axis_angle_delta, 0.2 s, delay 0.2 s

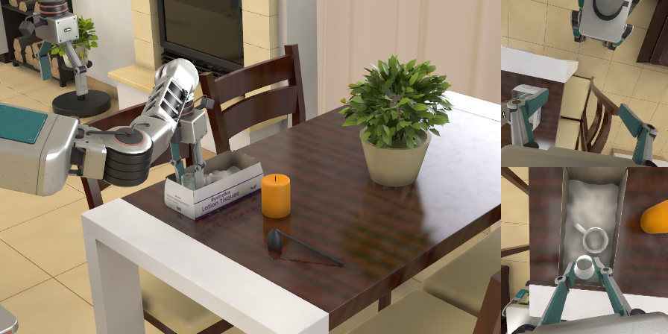R 648 -316 75, 10 3 -99, 29 -96 0, 41. L 492 -54 287, 0 0 -100, 0 100 0, 144. Camera -460 -1736 967, 61 66 -43, 73 -69 -3

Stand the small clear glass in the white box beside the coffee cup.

right position: 0.0 0.0 -0.1; gripper: 5.2
left position: 0.0 0.0 0.0
